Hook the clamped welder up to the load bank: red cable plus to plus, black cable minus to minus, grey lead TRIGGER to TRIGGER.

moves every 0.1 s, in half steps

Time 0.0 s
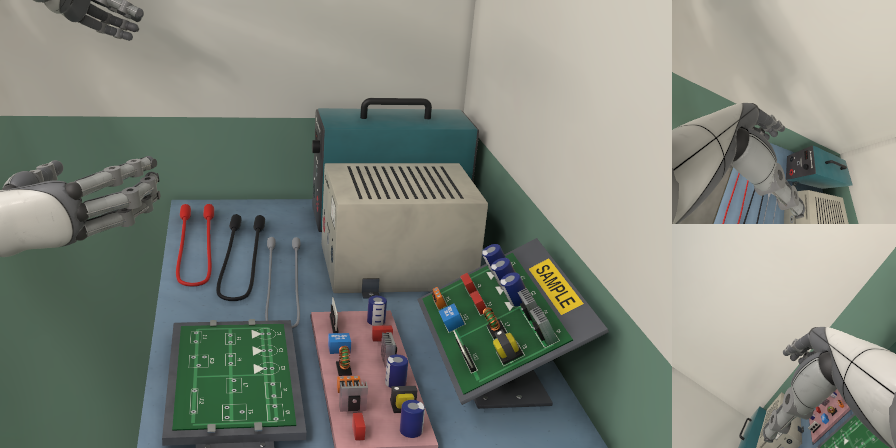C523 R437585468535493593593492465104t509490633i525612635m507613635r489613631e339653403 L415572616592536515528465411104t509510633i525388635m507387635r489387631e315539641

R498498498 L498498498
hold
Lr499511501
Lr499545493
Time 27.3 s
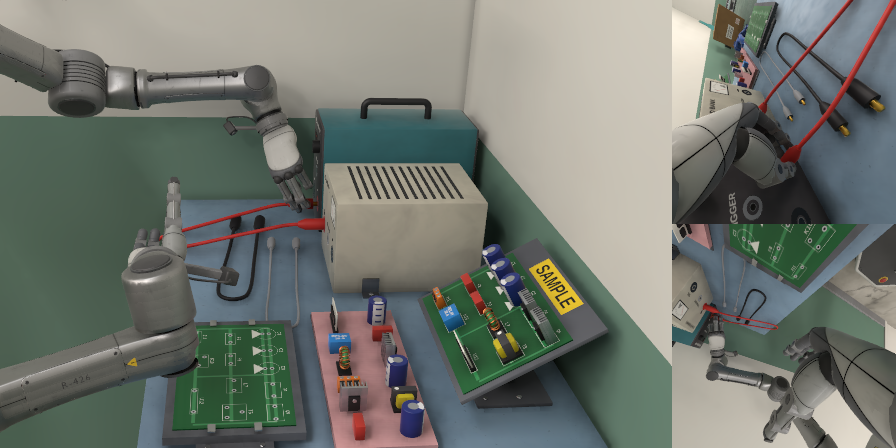C523 R443626532495453588469584544104t509490633i525612635m507613635r489613631e377648441 L486667652545587522485483597015t516466634i526434636m506435634r489454560e382609638

Lt501477492i497516494m500509496
L506496499t504462482i495524490m499516492r500500501
L510496497t507449468i493531484m498524486
L514496498t507449468i493531484
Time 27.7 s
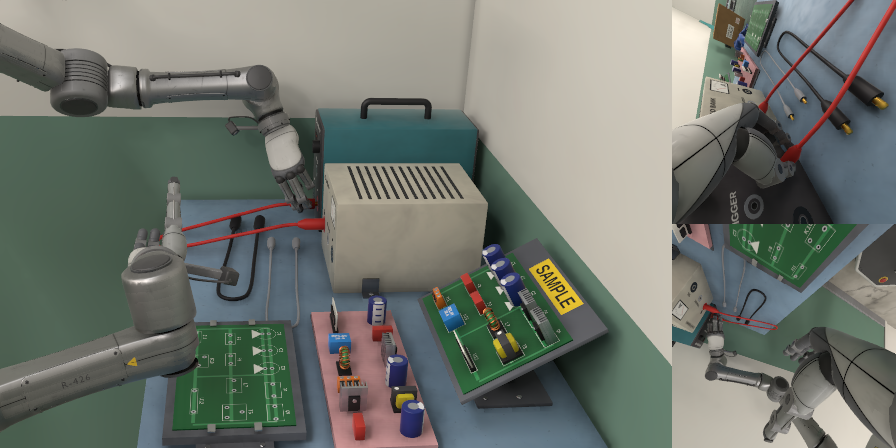C523 R443626532495453588469584544104t509490633i525612635m507613635r489613631e377648441 L487667652545587522485483597013t516464633i527435636m507435634r489454561e383608637

L516496500t507449468i492532483m498525485r500500499
L518496500t507450469i493533483
L522496501t507450469m498526485
Lt508449468i493532484
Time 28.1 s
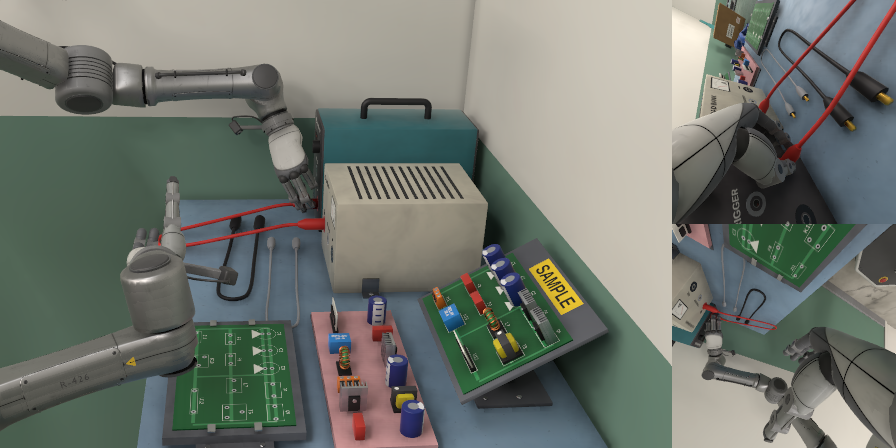C523 R443626532495453588469584544104t509490633i525612635m507613635r489613631e377648441 L489667652544587522485483598013t516464633i527434636m507435635r489454560e386607636

L514496500t508449468
Lt508449468
Lt508449468i493533484
Lt508449468
L508498499t508449468
L500498498500500500500t507452472i493530486m498524487
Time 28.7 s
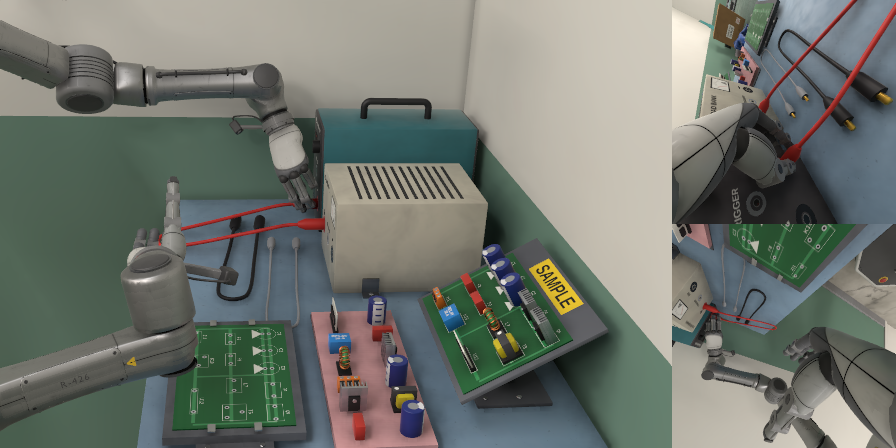C523 R443626532495453588469584544104t509490633i525612635m507613635r489613631e377648441 L489667652544587522486483598013t516463633i527434636m507435635r489454560e386606636

L496498498t502477491i497514495m499511495
L496498498t500501500i499500500m501500500
Li500499500m500499500
hold
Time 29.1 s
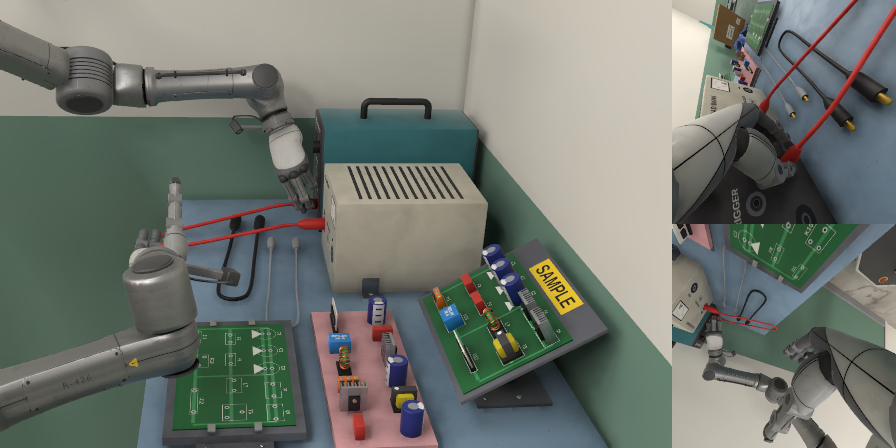C523 R444626532496453588469584544104t509490633i525612635m507613635r489613631e377648441 L489667652544587521486483598017t516466634i527432637m507434635r489454560e385607637

Lt500499500i500499500m500499500
L500498498t500500499i500499500m500498500
L498494498t499504499i499494499m500493500r500501502
L495490495t499507500i499493499m500489500r500501505
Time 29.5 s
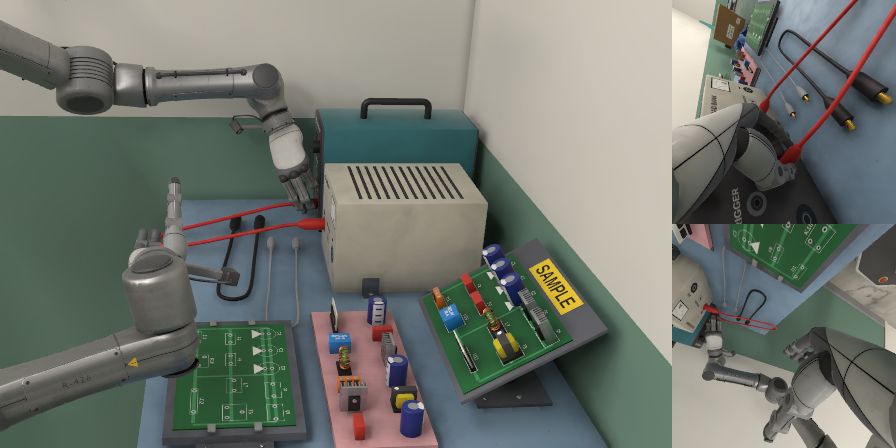C523 R444626532496453588469584544104t509490633i525612635m507613635r489613631e377648441 L489667652544587521486483598024t516469633i527428636m507429635r489454561e386607636

L491480495500498500500t499506501i499495499m500493500r500503507
L487470492500496500500m500498500r500502507
L481464490498488498500i499500500r500501506
L477464487496480498500
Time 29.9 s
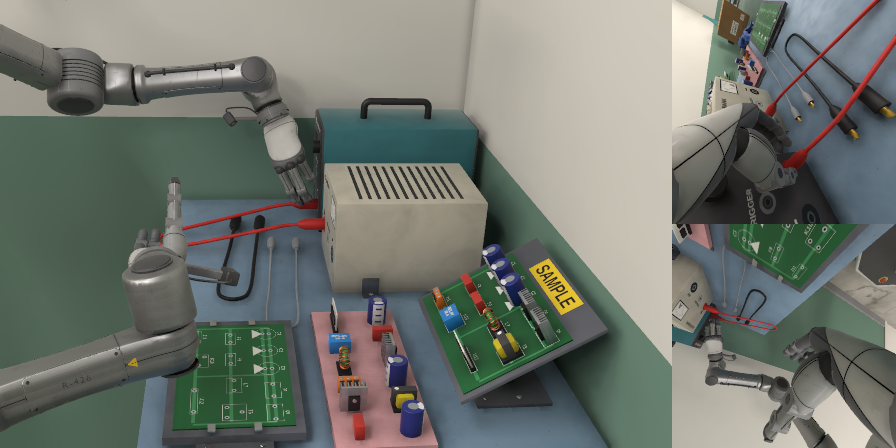C523 R444626532495453588469584544104t509490633i525612635m507613635r489613631e377648441 L486662651543587523480484597033t515474634i526425636m507425635r489457570e380608640

L475468487494468497500
L475478487493460495500
L475490487493452495500
L475496487493448495500e453550486
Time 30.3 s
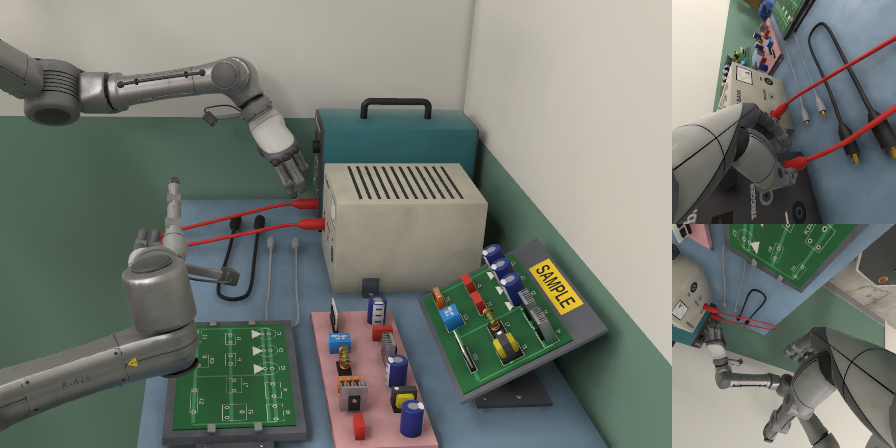C523 R443626532495453588469584544104t509490633i525612635m507613635r489613631e377648441 L481658649537588531451489587033t515474634i525425636m507425635r489457571e369615642

L475498487491446495500e458552477
L475502487491448495500e465552470
L475504489493448495500
L475508489493446495500
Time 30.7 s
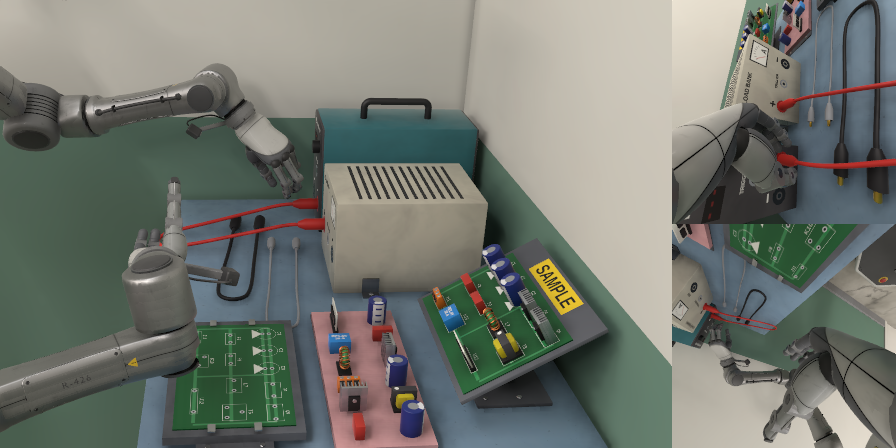C523 R443626532495453588469584544104t509490633i525612635m507613635r489613631e377648441 L476659648528589537425496567033t515474634i525425636m507425635r489457571e360626637

L475508489493444495500
L475510487495446495500
L475508487495448495500
L475510489493448495500
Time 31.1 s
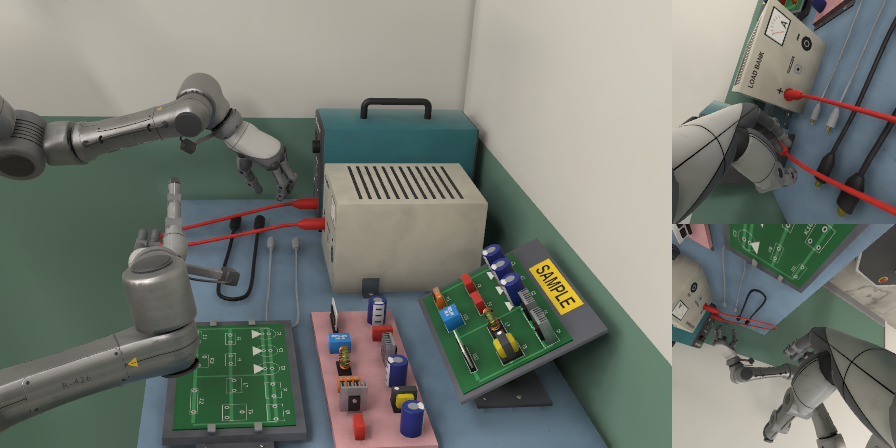C523 R444626532495453588469584544104t509490633i525612635m507613635r489613631e377648441 L470661646515591540404503529033t515474634i525425636m507425635r489457571e357636626

L479510490494452497500
L481510492496458498500
L487506492496470498500
L491504495498480500500
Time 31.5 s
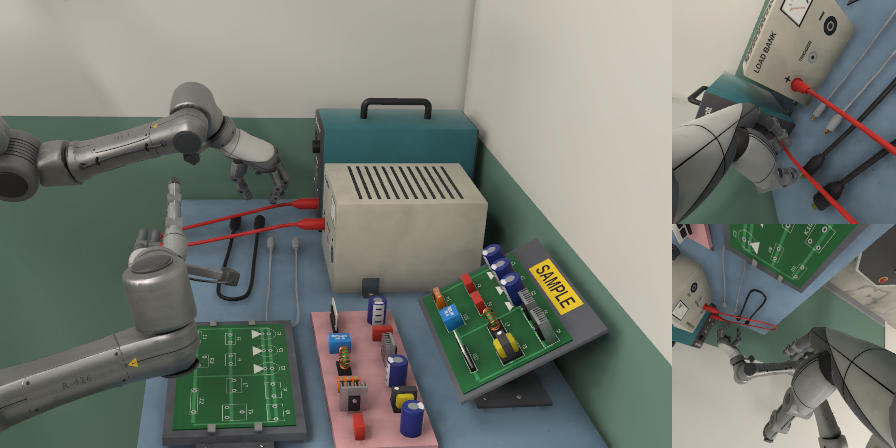C523 R444626532496453588469584544104t509490633i525612635m507613635r489613631e377648441 L467663645506592539400506502033t515474634i525425636m507425635r489457571e356642616

L494500497500490500500
hold
hold
L499508492
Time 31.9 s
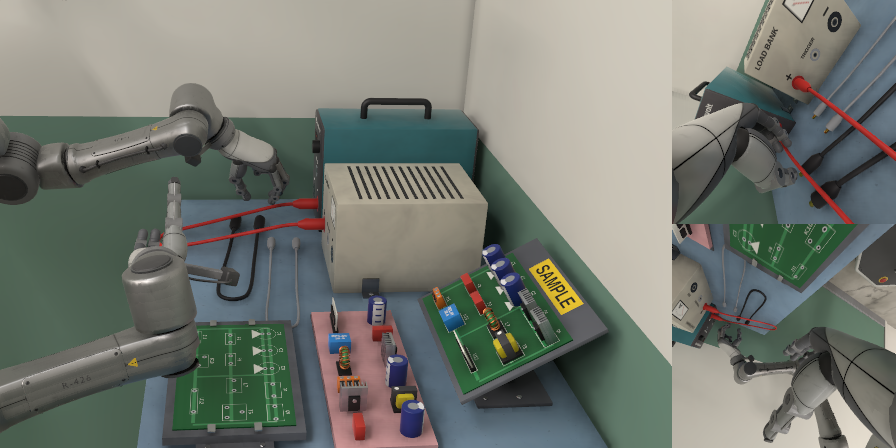C523 R444626532496453588469584544104t509490633i525612635m507613635r489613631e377648441 L466663645505592539400506499033t515474634i525425636m507425635r489457571e357643614

L498518486
L498532480
L499542478500500500500
L498546484
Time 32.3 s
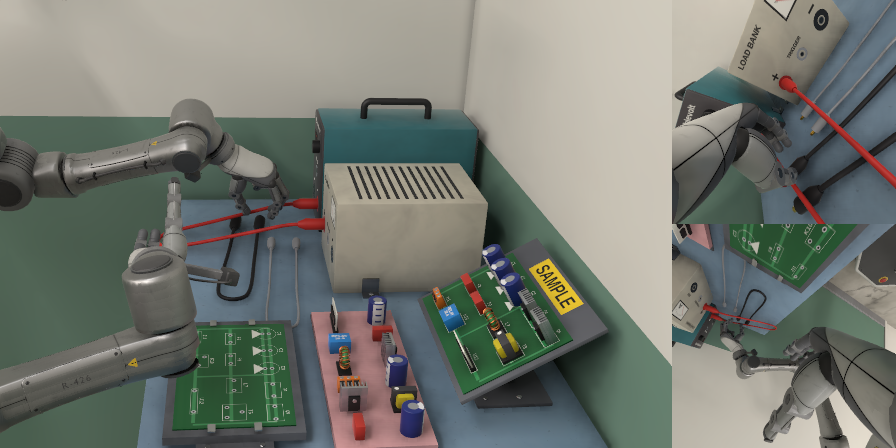C523 R444626532496453588469584544104t509490633i525612635m507613635r489613631e377648441 L466669641505592539400505499033t515474634i525425636m507425635r489457571e356644611

L497542494
L497528506
L498518516
L497510522
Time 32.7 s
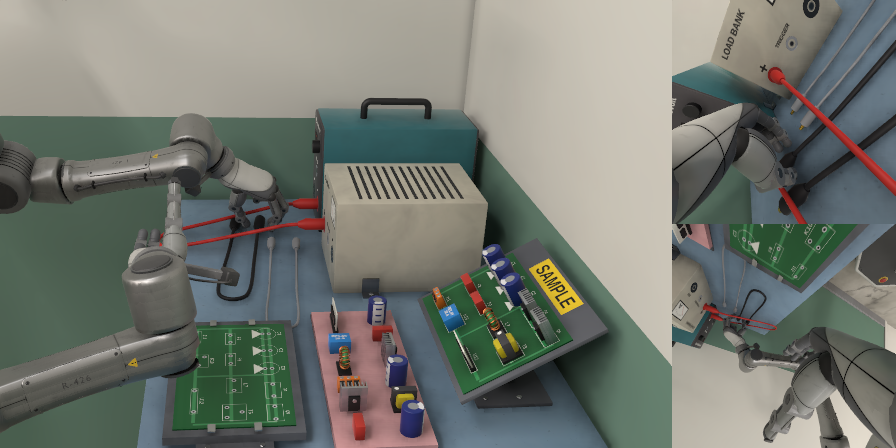C523 R444626532496453588469584544104t509490633i525612635m507613635r489613631e377648441 L466677643505592539400505499033t515474634i525425636m507425635r489457571e354645610

L498506520t500499501i500503500m500501501
L498502516t501496501i500506500m500504501
L499502510t501495500i500506500
Lt501494500i500506500m500506500
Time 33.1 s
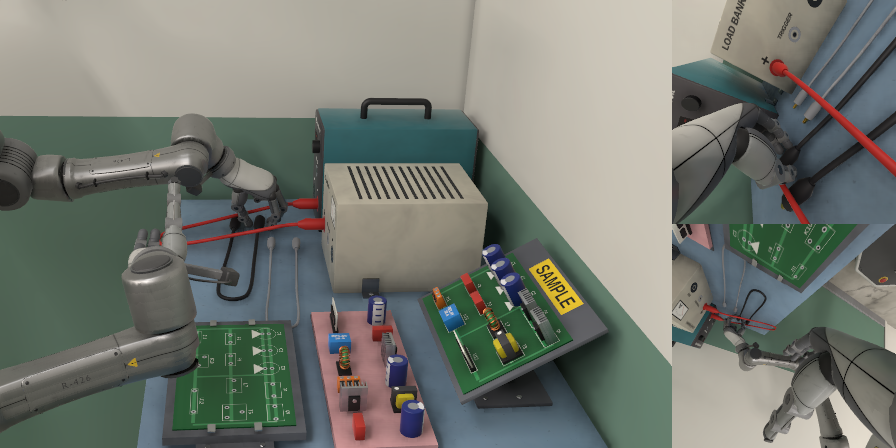C523 R443626532496453588469584544104t509490633i525612635m507613635r489613631e377648441 L466677646505592539400506500024t515470635i526430636m507429636r489457571e354645612

Lt501494500i500506500m500506500
Lt501495500i500507500m500506500
Lt500500499i500508499m500506499
Lt501493498i499507498m499504498
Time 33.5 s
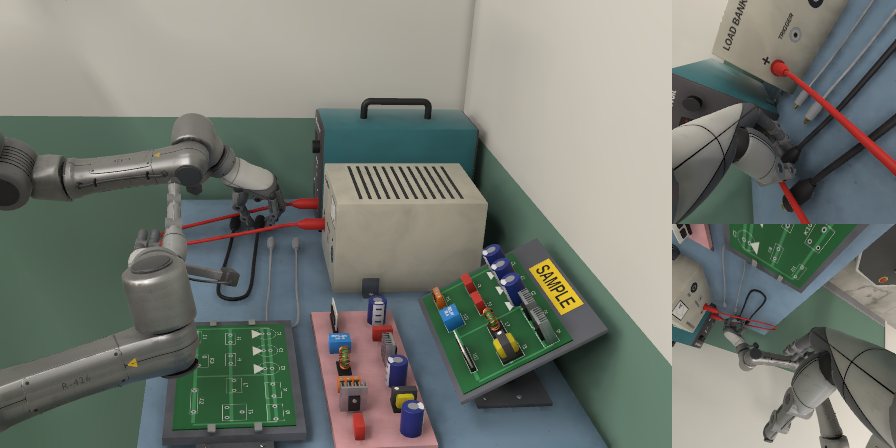C523 R443626532496453588469584544104t509490633i525612635m507613635r489613631e377648441 L466677646505592539400506500018t515468635i526433637m507434636r489457571e354645612

Lt502483496i498510497m499507497r500500498
Lt503475492i498513495m499510495r500500497
Lt503473491i498514495m499511495r500500497
Lt503474491r500500497
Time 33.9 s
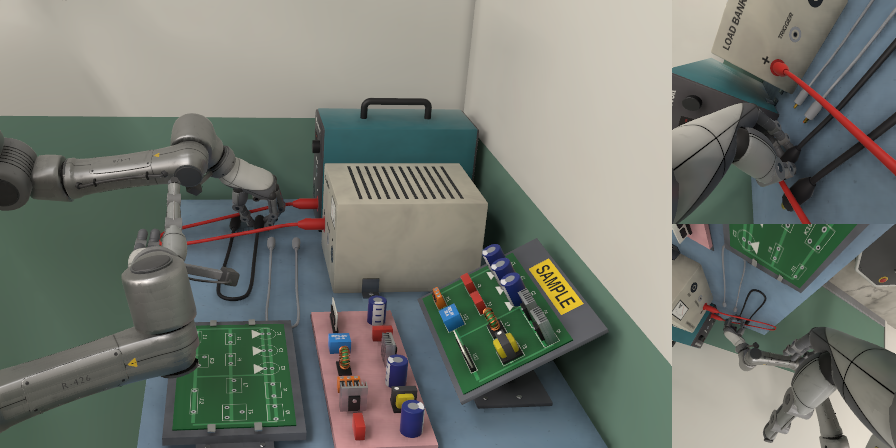C523 R443626532495453588469584544104t509490633i525612635m507613635r489613631e377648441 L466677646505592539400506500016t516466635i526434636m506435635r489456568e354645612

Lt503474491r500500497
Lt503474491r500499497
L497502494t503474491r500499497
L497500488t503474491r500499497
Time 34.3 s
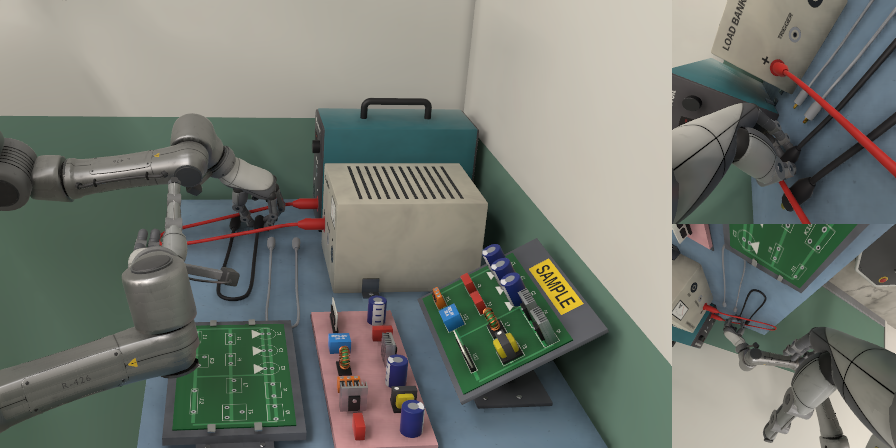C523 R443626532496453588469584544104t509490633i525612635m507613635r489613631e377648441 L466677645505592539400506499015t516466635i526434636m506435635r489455564e354645612

L497494477t503474491r500499497
L498488468t503474491
L498476464500502500500t502478493i498512496m500509497r500499498
L500466464500504500500t502481494i498511496m500507497r500499499
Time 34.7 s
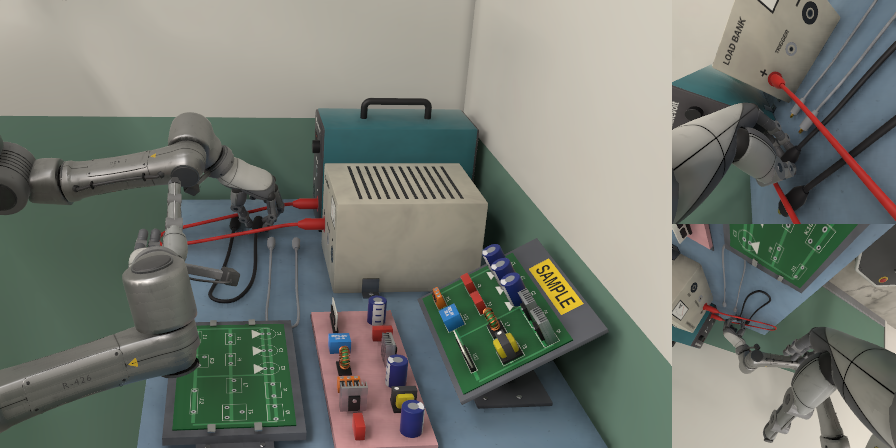C523 R444626532496453588469584544104t509490633i525612635m507613635r489613631e377648441 L466674639505592539400506500016t516466635i526434636m506435635r489454561e354646609

L502456468502510502500t502481494r500499499
L504450468504520502500t502480493m500508496
L508448463506532503500t502477493i498512496m500509496
L511450455505542505500t503475492i498513496m500510496
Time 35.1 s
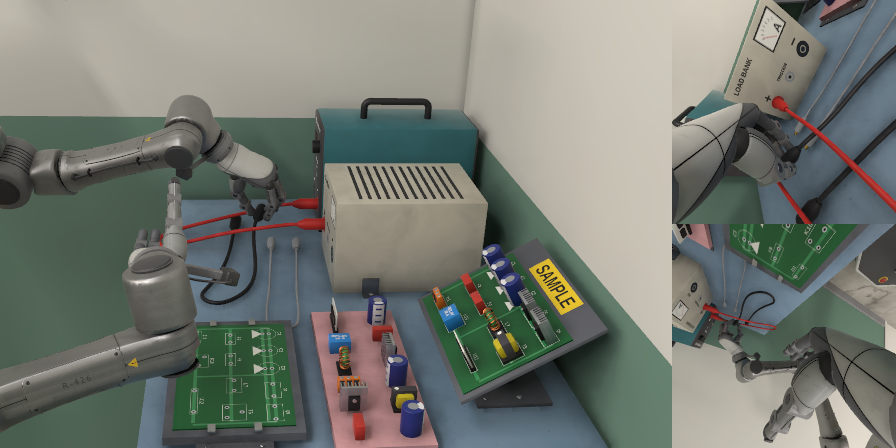C523 R444626532496453588469584544104t509490633i525612635m507613635r489613631e377648441 L467666633509591540401504514016t516467635i526434636m507435635r489453560e355644612

L517454444505550505500t503474491i498514495e518476536
L520460434505554505500t503474491e524474533
L523464426507556505500t503475491m499511495
L525468424507556505500t503474491
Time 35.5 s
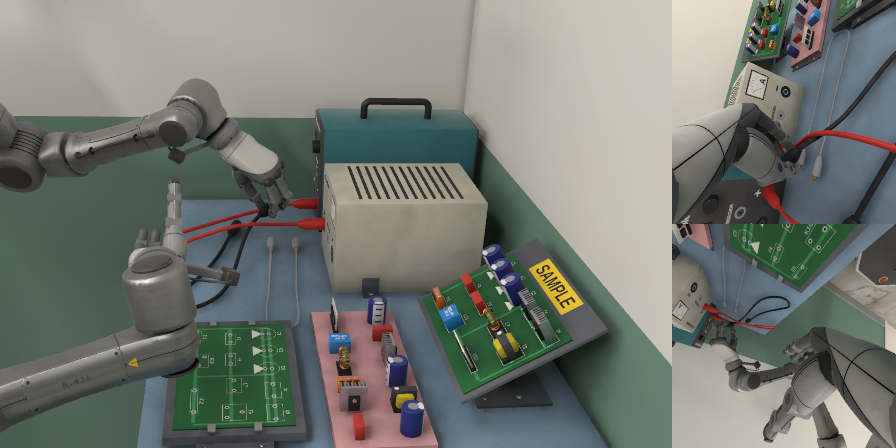C523 R444626532496453588469584544104t509490633i525612635m507613635r489613631e377648441 L473657619523589540416498554015t516466635i526435636m507435635r489453560e359639620

L525476422507554505500t503474491
L525484422507554507500t503474490
L525492424505556507500t503474491
L525498426505556505500t503474491
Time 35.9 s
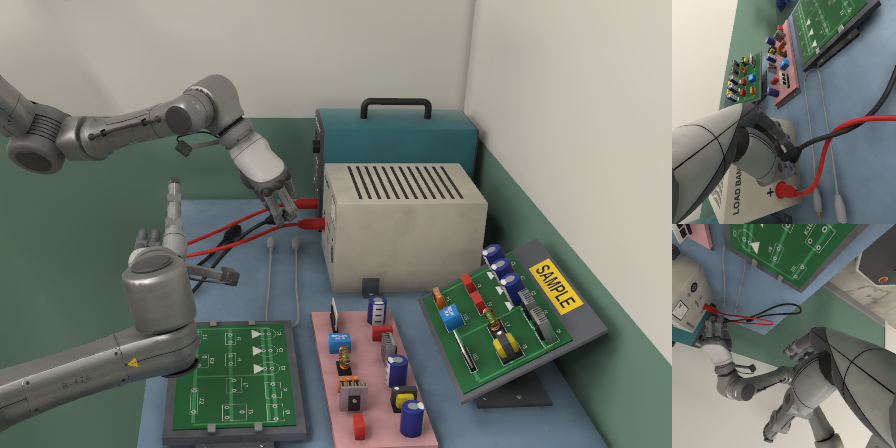C523 R444626532496453588469584544104t509490633i525612635m507613635r489613631e377648441 L479655603534588534443490582015t516467635i526435636m507435635r489453560e367632625

L524504430505552505500t503474491
L524508434505548505500t503474491e551474492
L524516448505542505500t504474491
L525524459504538502500t504474491
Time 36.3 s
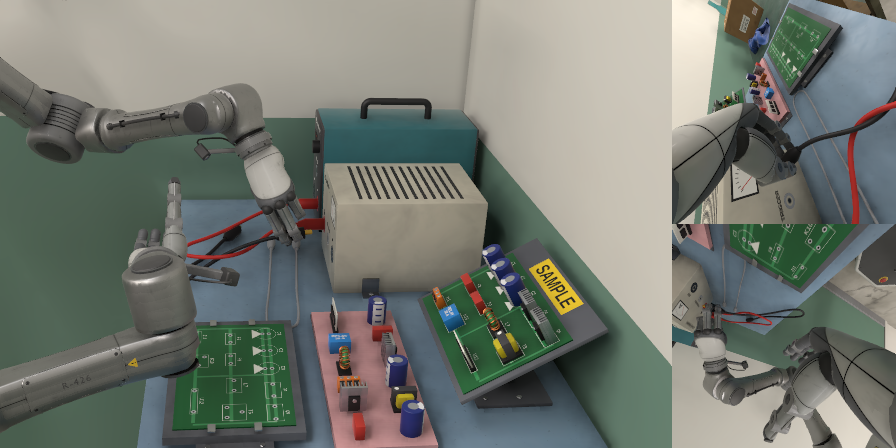C523 R444626532496453588469584544104t509490633i525612635m507613635r489613631e377648441 L484658591541587527471485594015t516467635i526435636m507435635r489453560e377626624

L523530475502528502500t504474491
L518530488502518502500t504474491
L511524495502510502500t504474491
L506516499500506500500t504474491
